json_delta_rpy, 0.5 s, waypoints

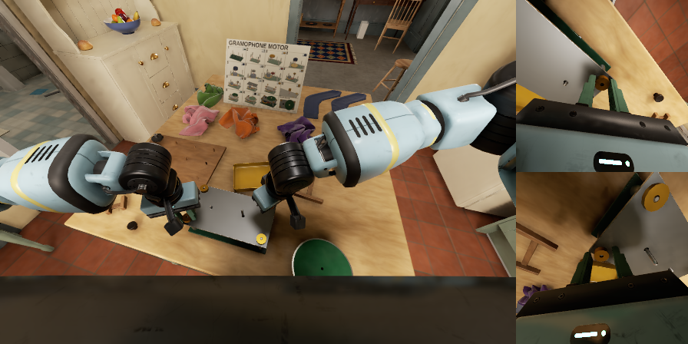R 407 -34 94, 18 11 -98, -57 82 -1, 36. L 367 194 93, 1 1 -100, -25 97 0, 24. Base. Head 0 52. Camera 175 0 535, 62 0 -79, 0 -100 0

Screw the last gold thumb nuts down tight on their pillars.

{"right": {"position": {"x": 0.8, "y": -0.8, "z": -0.5}, "rotation": {"roll": -6.1, "pitch": 8.8, "yaw": -0.5}}, "left": {"position": {"x": -0.9, "y": 0.0, "z": -1.0}, "rotation": {"roll": -0.1, "pitch": 0.2, "yaw": 0.0}, "grip": 0.17}}
